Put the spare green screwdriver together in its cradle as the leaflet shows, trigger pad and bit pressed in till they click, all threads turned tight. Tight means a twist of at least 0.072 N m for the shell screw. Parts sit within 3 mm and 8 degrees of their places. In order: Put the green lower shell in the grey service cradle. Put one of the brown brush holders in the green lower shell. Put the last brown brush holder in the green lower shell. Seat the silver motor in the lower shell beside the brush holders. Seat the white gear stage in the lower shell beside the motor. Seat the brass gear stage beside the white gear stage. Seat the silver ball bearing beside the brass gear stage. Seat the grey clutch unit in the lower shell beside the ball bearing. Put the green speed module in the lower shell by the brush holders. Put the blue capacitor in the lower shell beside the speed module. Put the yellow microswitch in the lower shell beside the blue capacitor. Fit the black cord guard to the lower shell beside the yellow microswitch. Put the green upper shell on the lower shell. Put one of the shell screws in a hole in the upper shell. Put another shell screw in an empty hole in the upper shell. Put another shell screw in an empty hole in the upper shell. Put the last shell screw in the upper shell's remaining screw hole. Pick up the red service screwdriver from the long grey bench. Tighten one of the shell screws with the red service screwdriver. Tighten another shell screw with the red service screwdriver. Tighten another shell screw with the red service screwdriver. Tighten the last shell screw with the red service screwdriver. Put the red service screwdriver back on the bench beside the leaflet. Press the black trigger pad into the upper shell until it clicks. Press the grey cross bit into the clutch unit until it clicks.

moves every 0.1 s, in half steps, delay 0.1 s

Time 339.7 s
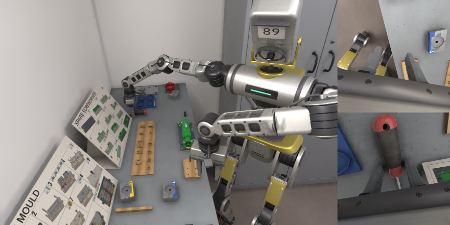C531 R431686558500600500504500400044e490598533 L526653392500600500408500539050e585573358

R500440500
R500426500
R500420500
R502422501
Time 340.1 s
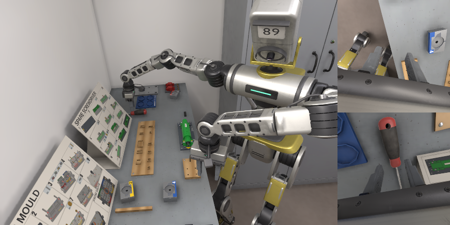C531 R431674558500600500504500400044e495592538 L526653392500600500408500539050e585573358

R502434501
R500450500e513492510
R498474499
R498492499
